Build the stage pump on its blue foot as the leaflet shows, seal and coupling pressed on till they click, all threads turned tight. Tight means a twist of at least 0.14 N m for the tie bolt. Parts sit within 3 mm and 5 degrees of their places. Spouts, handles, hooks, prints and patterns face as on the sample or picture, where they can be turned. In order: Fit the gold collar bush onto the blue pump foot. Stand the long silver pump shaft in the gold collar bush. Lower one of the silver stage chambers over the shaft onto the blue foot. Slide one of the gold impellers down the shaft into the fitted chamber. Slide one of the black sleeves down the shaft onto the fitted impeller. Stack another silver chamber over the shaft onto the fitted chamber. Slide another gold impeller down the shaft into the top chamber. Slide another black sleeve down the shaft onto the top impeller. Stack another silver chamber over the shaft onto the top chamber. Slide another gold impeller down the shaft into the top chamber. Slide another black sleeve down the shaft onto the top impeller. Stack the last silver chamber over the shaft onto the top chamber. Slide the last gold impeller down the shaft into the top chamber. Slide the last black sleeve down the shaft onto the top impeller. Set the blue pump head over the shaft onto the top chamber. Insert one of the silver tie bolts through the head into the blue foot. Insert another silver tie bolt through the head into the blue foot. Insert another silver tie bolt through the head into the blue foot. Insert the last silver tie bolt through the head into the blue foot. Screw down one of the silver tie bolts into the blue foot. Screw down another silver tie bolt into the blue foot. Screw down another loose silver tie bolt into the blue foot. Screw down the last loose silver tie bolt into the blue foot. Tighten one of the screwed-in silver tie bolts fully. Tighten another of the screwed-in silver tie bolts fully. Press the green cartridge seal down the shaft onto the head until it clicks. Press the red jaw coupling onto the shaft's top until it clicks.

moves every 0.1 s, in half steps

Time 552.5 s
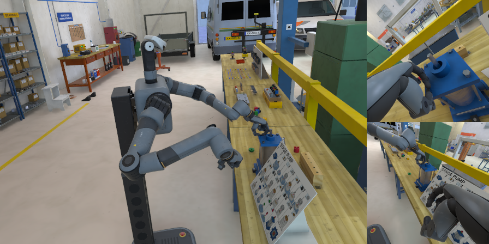C522 R536663509477591535583500556010t517528607i526565608m506544575r487540567e442639479 L602678613508600501401508488003t520468608i525443610m506455564r487458557e514626679

Lt499503500i500497500
Lt500504500i500496500
L501500503t499506500i501493500m500501504r500501503
Lt498505500i500494499m500501507r500501505
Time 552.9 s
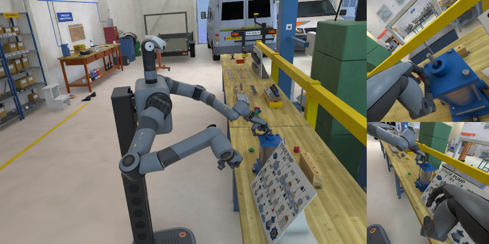C522 R537663509476591535583500556010t517528607i526565608m506544575r487540567e442639479 L602678613508600501401508488008t519472608i525438610m506456564r487458558e514626679

Lm500502507r500501505
Li500499499m500500506r500501506
Lt499500500m500499505r500501505
Lt500499500
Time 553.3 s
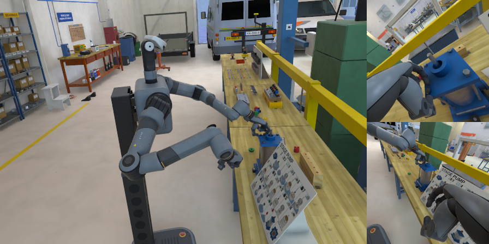C522 R536663509476591535583500556010t517528607i526565608m506544575r487540567e442639479 L602678613508600501401508488013t517475608i526435609m506457573r487460565e514626679

hold
Lm500500501
hold
L500496500
L498490499
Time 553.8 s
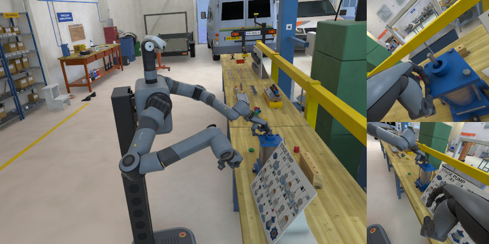C522 R537663509476591535583500556010t517528607i526565608m506544575r487540567e442639479 L602678613508600501401508488012t517474608i526435609m506456575r487460566e514626679

L498480499t500499500
L497474501
L497480501
L500490500t500499500
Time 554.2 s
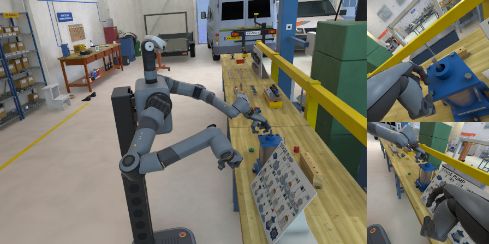C522 R536663509476591535583500556010t517528607i526565608m506544575r487540567e442639479 L602674613508600501401508488011t518473608i526435609m506456575r487460566e514625680

hold
L500500500
hold
L499496502
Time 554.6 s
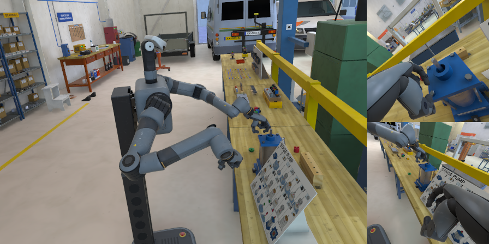C522 R537663509476591535583500556010t517528607i526565608m506544575r487540567e442639479 L602674613508600501401508488011t518473608i526435609m506456575r487460566e514625679

L500486500e502486504
L500472500
L500462500
L500460500
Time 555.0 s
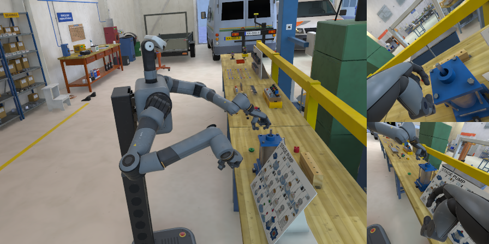C522 R537663509476591535583500556010t517528607i526565608m506544575r487540567e442638479 L602667613508600501401508488011t518473608i526435609m506456575r487460566e515622680

L500468500
L500480500
hold
hold
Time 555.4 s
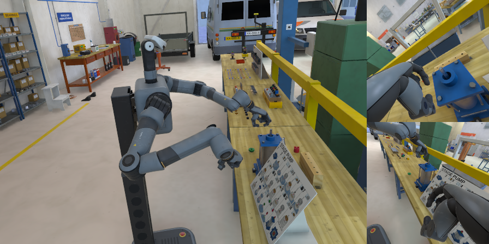C522 R536663509476591535583500556010t517528607i526565608m506544575r487540567e442638479 L602664613508600501401508488011t518473608i526435609m506456575r487460566e516620681

hold
B505500500
B517500500
B531500500
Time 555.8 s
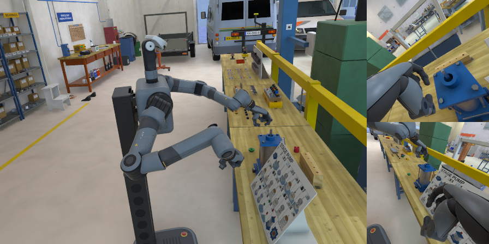C522 R539663509477591535583499556010t517528607i526565608m506544575r487540567e445638480 L605662613509600501401509488011t518473608i526435609m506456575r487460566e518620681

L511506502 B539500499
B537500499
B525500499
hold
